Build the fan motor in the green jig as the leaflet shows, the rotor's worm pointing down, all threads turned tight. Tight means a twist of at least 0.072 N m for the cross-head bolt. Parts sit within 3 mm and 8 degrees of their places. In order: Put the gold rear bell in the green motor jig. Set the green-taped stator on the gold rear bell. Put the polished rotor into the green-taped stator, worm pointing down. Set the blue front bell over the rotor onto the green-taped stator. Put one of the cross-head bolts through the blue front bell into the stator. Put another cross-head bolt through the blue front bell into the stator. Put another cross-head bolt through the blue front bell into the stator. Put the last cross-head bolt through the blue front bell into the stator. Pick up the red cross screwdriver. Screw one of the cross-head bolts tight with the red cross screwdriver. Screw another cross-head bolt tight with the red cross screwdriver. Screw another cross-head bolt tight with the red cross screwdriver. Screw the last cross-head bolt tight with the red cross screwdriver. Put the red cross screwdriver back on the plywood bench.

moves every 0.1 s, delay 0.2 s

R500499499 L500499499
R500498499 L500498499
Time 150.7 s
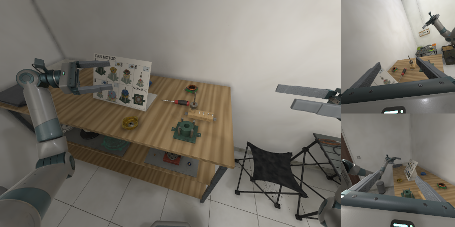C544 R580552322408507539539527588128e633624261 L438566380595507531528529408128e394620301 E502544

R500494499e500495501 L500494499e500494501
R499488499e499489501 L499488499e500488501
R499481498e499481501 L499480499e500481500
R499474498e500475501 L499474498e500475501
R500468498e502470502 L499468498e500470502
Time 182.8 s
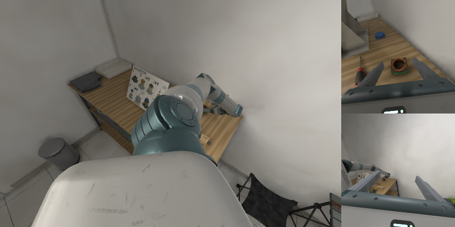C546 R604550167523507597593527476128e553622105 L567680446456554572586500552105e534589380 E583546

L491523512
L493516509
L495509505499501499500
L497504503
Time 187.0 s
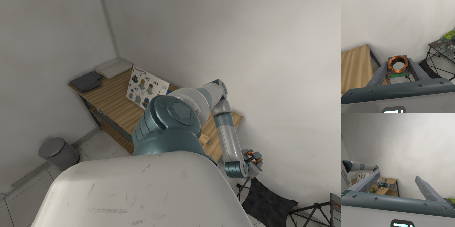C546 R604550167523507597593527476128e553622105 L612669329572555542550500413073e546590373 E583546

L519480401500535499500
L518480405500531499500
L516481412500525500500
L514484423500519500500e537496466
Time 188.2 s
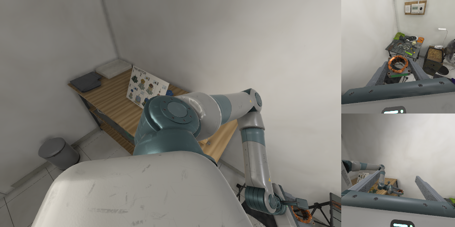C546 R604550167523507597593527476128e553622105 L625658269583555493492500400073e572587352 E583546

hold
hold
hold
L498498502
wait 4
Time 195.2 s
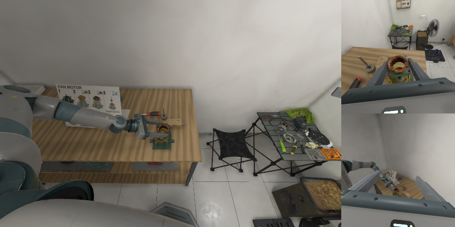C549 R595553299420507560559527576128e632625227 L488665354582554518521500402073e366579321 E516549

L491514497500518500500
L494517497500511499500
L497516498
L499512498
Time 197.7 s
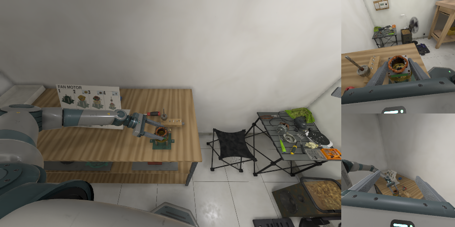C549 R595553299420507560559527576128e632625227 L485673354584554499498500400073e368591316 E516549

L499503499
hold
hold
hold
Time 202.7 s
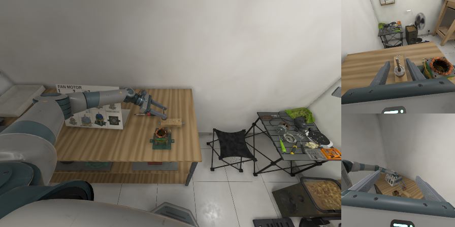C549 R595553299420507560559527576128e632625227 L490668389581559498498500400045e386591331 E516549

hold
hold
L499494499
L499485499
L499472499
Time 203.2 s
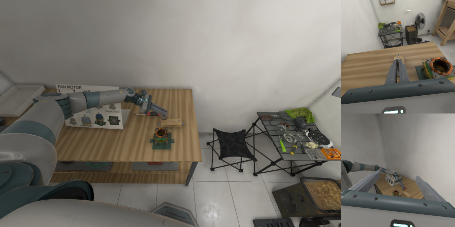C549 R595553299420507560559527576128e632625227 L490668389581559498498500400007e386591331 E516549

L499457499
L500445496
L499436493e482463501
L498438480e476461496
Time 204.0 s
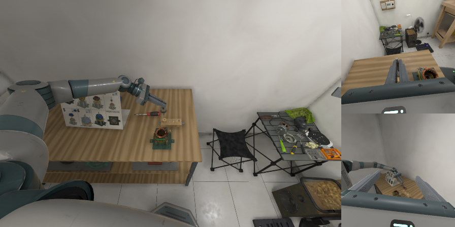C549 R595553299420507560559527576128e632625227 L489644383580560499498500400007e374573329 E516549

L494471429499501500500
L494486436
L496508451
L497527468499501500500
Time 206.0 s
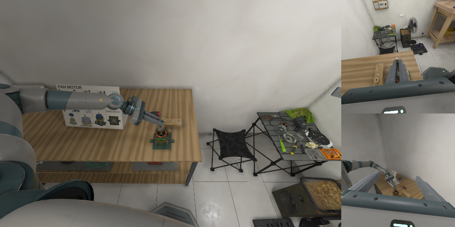C549 R595553299420507560559527576128e632625228 L486648354580560497498499400007e363572319 E516549

L500505499
L500505499
L499506499
L499506499
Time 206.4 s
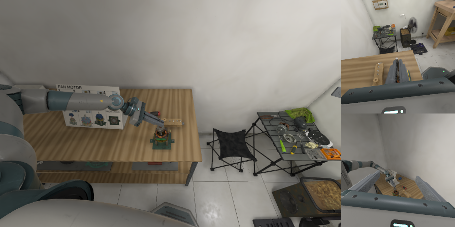C549 R595553299420507560559527576128e632625228 L486650353580560497498499400007e364573320 E516549

L499507499
L499507499
L500507499
L500507499
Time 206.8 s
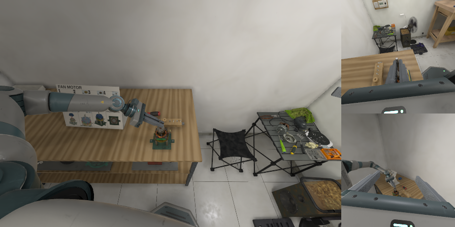C549 R595553299420507560559527576128e632625228 L486652353580560497498499400007e364575319 E516549

L500507498
L500507498
L500507498
L500507498
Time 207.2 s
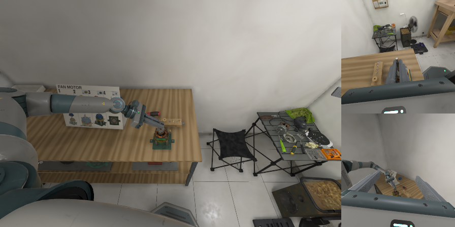C549 R595553299420507560559527576128e632625227 L486655353580560498498499400007e365576319 E516549

L500507498
L499506498
L499506498500500499500
L499507498
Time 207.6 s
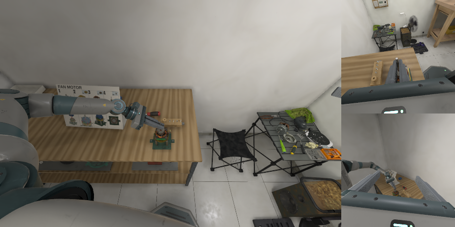C549 R595553299420507560559527576128e632625227 L486657353580560498498499400007e365578319 E516549

L500507498
L500507499
L500507499
L500507499
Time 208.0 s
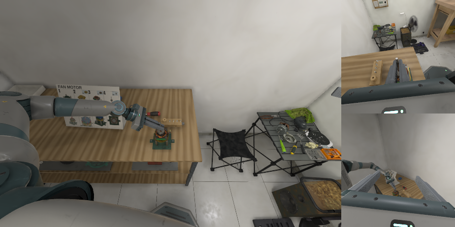C549 R595553299420507560559527576128e632625227 L486660353580559498498500400007e365580319 E516549

L500506499
L500506499
L500507499
L500507499
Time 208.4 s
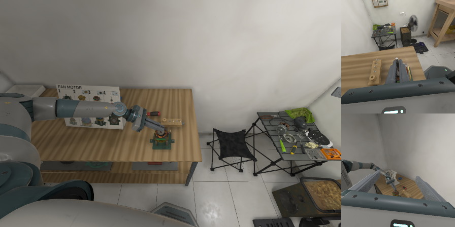C549 R595553299420507560559527576128e632625227 L486662353580559498498499400007e366581319 E516549

L500507499
L500506499
hold
L499502499
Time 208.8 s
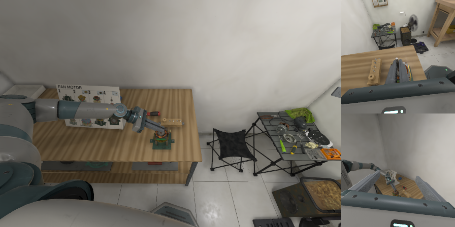C549 R595553299420507560559527576128e632625228 L486665353580559498498499400007e367583319 E516549

hold
hold
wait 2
L500500499500500500533
hold
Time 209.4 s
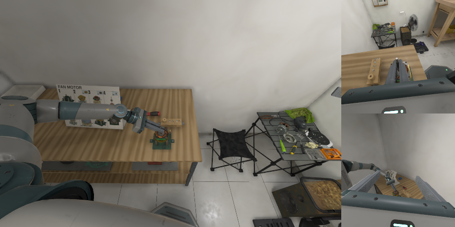C549 R595553299420507560559527576128e632625228 L486665354581559498498499400007e367584319 E516549

hold
hold
L497497499
L491492499
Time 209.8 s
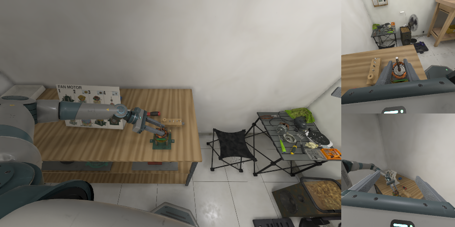C549 R595553299420507560559527576128e632625228 L486666354580559498498499400040e367584319 E516549

L481484500501499500500
L468475503501498500500
L457471512500495500500
L452476529500489500500
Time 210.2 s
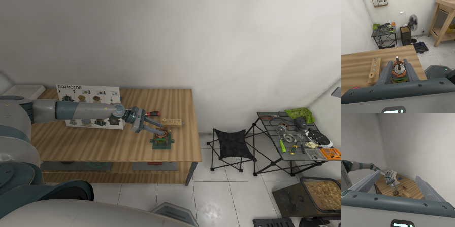C549 R595553299420507560559527576128e632625227 L482662354580559499498500400040e363581316 E516549

L452483543500484499500
L453489552501479498500
L456491554501478498500
L461493548501480499500
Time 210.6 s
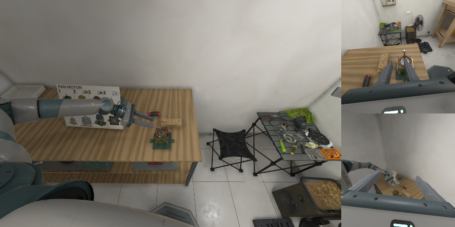C549 R595553299420507560559527576128e632625228 L468656365580559509512500401040e356577310 E516549

L467494539501483499500
L475495528
L482496519501493500500
L490497510
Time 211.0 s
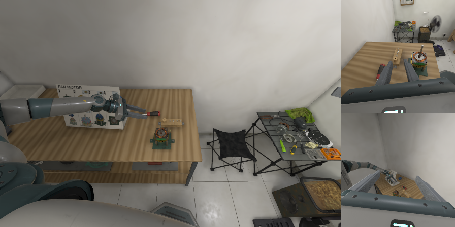C549 R595553299420507560559527576128e632625228 L457654378578558525530500405040e354575306 E516549

hold
hold
hold
hold
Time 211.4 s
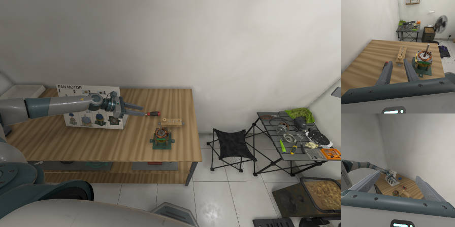C549 R595553299420507560559527576128e632625228 L455654381577558527533501406040e353575306 E516549

B500500499
B500501493
B499503484
B499506473
B499508464
B499509455
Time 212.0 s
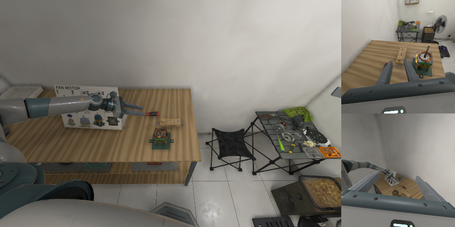C549 R595553299420507560560527576128e632625227 L456654381577558527532501405040e354575307 E516549

B498511447
B498513439
B498514432
B498515426
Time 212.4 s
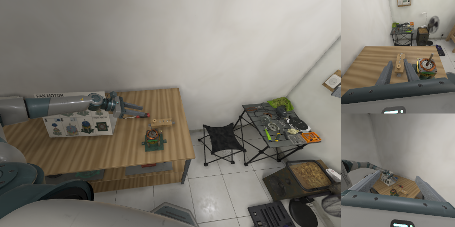C549 R597553295423507563562527574128e631625219 L461654382578558524529501404040e358575315 E516549

B498516421
B498517417
B498517415
B498517414
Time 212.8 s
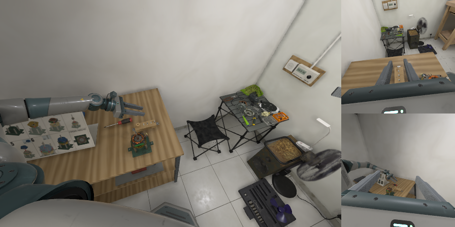C549 R597553296422507562561527574128e631625224 L459654382578558525530501405040e355575310 E516549

B498517414
B498517415
B498517417
B498517420
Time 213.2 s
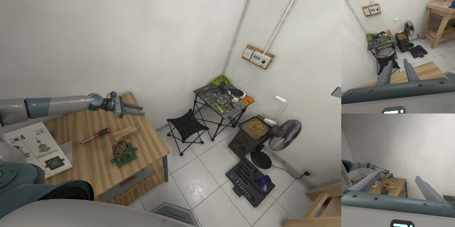C550 R602554298423507564563527573128e635626221 L466655387578558523528501404040e363576321 E516549

B498516425
B498514431
B499512438
B499511445
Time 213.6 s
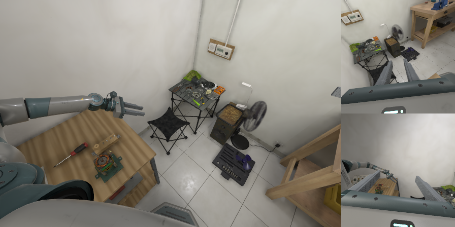C550 R601554299423507563562527574128e635626223 L465655386578558524529501404040e362576319 E516549

B499509453
B498507462
B499506472
B499504482
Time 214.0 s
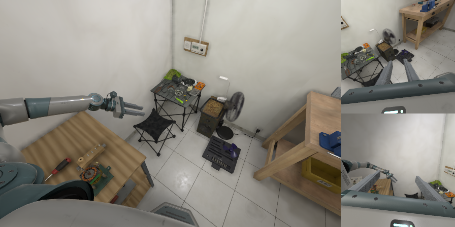C550 R600554302421507561561527575128e636626227 L462656386577558526531501405040e360576314 E516549

hold
hold
hold
hold
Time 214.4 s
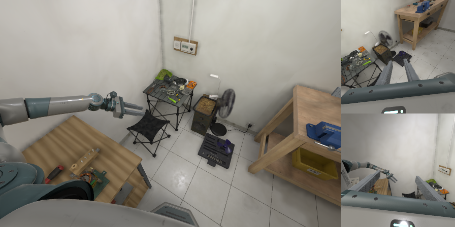C550 R598554305419507559558527577128e636626233 L458655384577558528534501406040e357576309 E516549

hold
hold
hold
E513500
E538500
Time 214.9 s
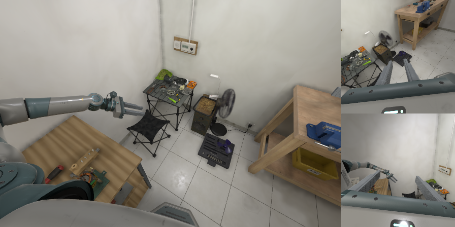C550 R598554304419507559558527577128e636626233 L458655384577558528534501406040e357576309 E516549

E572500
E606501
E633501
E649502
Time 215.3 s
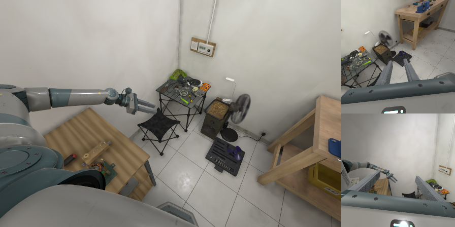C550 R609554293426507567566527570128e639626218 L477655388579558520524501403040e369576323 E529549

E653501
E645501
E625501
E594501
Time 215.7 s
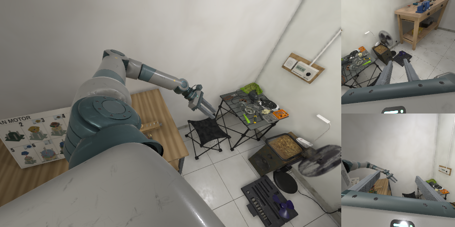C550 R623552224476507597594527521128e606624145 L567653376577558472465501406040e441574383 E564550

E558501
hold
hold
hold
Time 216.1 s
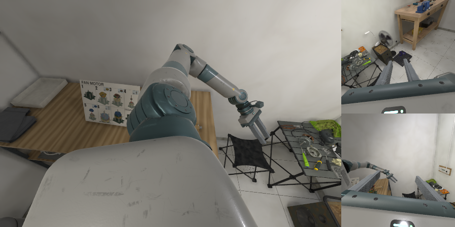C550 R613555171520507598594527479128e564627107 L627656332557558442429501430040e516577393 E582550

hold
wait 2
L492500505500499500540
L483502512500498500540
L468505524500494500540
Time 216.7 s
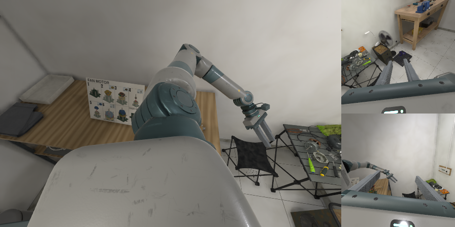C550 R611555167524507597593527475128e559627105 L631656327555558440426501433043e522577392 E583550

L458507533500490499530
L460507532500488499500
L469505527500489500500
L480504519500490500500
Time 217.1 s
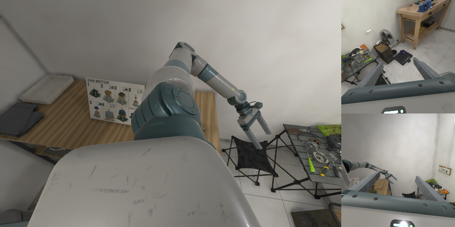C550 R610555167524507597593527475128e559627105 L622658334559558443430501428110e511574395 E583550

L486503515500492500500
L487503513500492500500
L487502512500492499500
L486502512499492499500
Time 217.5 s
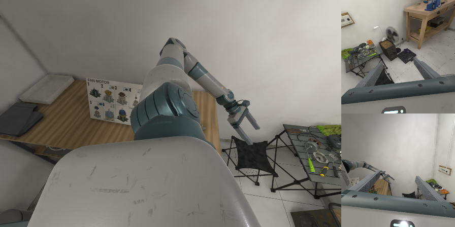C550 R611555167524507597593527475128e559627105 L616659341565557450438501421110e506571395 E583550

L486503512499492499500
L486503513500492500500
L487503512500492500500
L489503511500492500500
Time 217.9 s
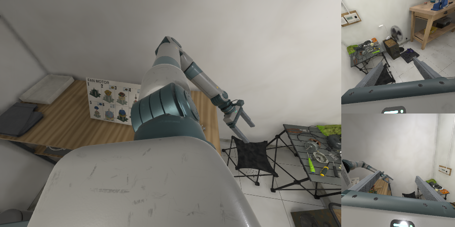C550 R610555167524507597593527475128e559627105 L612660345569557455445501417110e500571395 E583550

L490503510500493500500
L490502510500493500500
L491501508500493499500
L491502508500493499500
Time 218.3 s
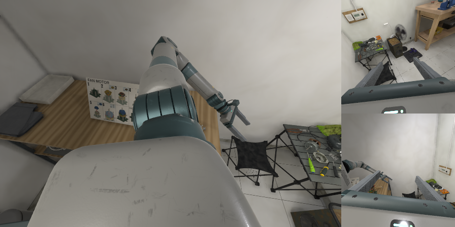C550 R611555167524507597593527475128e559627105 L609661348572557461452501412110e496571395 E583550

L490502509500493500500
L490502509500493500500
L491501509500493500500
L491501509500493500500e481512495
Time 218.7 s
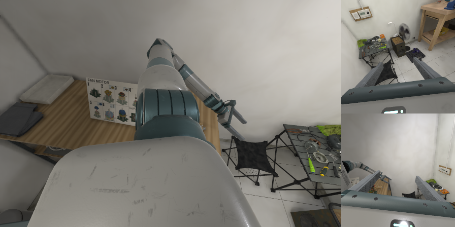C550 R611555167524507597593527475128e559627105 L607662351575557466458500409110e491573395 E583550

L491501509500493499500e480512495
L490502509500493499500e480513494
L488502511500492500500e478514493
L484503517500487500500e467519489
